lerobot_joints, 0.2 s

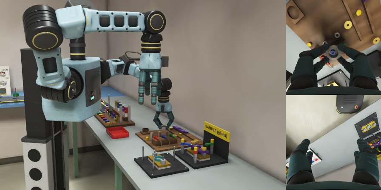R joints -10 132 31 109 -45 90 125, 389 -270 381, 0 0 -100, 0 100 0, 112, tips 19 -66 131, 19 66 131, -19 66 131, -19 -66 131. L joints 101 82 -116 123 -100 76 40, 381 339 95, 3 4 -100, 100 -5 3, 19, tips 19 18 131, 19 -17 131, -19 -18 130, -19 18 130. Torso joints 663. Base. Camera 509 -1156 566, -16 97 -20, 99 16 1
{"right_j1.pos": -9.7, "right_j2.pos": 132.4, "right_j3.pos": 31.5, "right_j4.pos": 109.0, "right_j5.pos": -45.2, "right_j6.pos": 90.4, "right_j7.pos": 124.9, "right_grip.pos": 100, "right_thumb_x.pos": 18.6, "right_thumb_y.pos": -65.8, "right_thumb_z.pos": 131.2, "right_index_x.pos": 18.6, "right_index_y.pos": 65.7, "right_index_z.pos": 131.2, "right_middle_x.pos": -18.6, "right_middle_y.pos": 65.7, "right_middle_z.pos": 131.2, "right_ring_x.pos": -18.6, "right_ring_y.pos": -65.7, "right_ring_z.pos": 131.2, "left_j1.pos": 101.2, "left_j2.pos": 82.3, "left_j3.pos": -116.4, "left_j4.pos": 123.4, "left_j5.pos": -100.4, "left_j6.pos": 76.4, "left_j7.pos": 39.7, "left_grip.pos": 17, "left_thumb_x.pos": 19.0, "left_thumb_y.pos": 18.0, "left_thumb_z.pos": 130.5, "left_index_x.pos": 18.6, "left_index_y.pos": -17.4, "left_index_z.pos": 130.6, "left_middle_x.pos": -18.6, "left_middle_y.pos": -17.6, "left_middle_z.pos": 130.4, "left_ring_x.pos": -18.6, "left_ring_y.pos": 18.4, "left_ring_z.pos": 130.4, "t1.pos": 663.3, "forward.pos": 0.0, "left.pos": 0.0, "turn_left.pos": 0.0}

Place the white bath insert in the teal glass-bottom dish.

{"right_j1.pos": -9.7, "right_j2.pos": 132.3, "right_j3.pos": 31.4, "right_j4.pos": 109.0, "right_j5.pos": -45.2, "right_j6.pos": 90.3, "right_j7.pos": 124.9, "right_grip.pos": 100, "right_thumb_x.pos": 18.6, "right_thumb_y.pos": -65.8, "right_thumb_z.pos": 131.2, "right_index_x.pos": 18.6, "right_index_y.pos": 65.7, "right_index_z.pos": 131.2, "right_middle_x.pos": -18.6, "right_middle_y.pos": 65.7, "right_middle_z.pos": 131.2, "right_ring_x.pos": -18.6, "right_ring_y.pos": -65.7, "right_ring_z.pos": 131.2, "left_j1.pos": 100.2, "left_j2.pos": 70.1, "left_j3.pos": -116.0, "left_j4.pos": 125.8, "left_j5.pos": -98.9, "left_j6.pos": 75.1, "left_j7.pos": 58.7, "left_grip.pos": 4, "left_thumb_x.pos": 18.2, "left_thumb_y.pos": 9.9, "left_thumb_z.pos": 128.1, "left_index_x.pos": 18.6, "left_index_y.pos": -4.1, "left_index_z.pos": 125.9, "left_middle_x.pos": -18.6, "left_middle_y.pos": -4.1, "left_middle_z.pos": 125.7, "left_ring_x.pos": -18.6, "left_ring_y.pos": 5.6, "left_ring_z.pos": 125.4, "t1.pos": 663.6, "forward.pos": -0.3, "left.pos": 0.1, "turn_left.pos": 0.0}
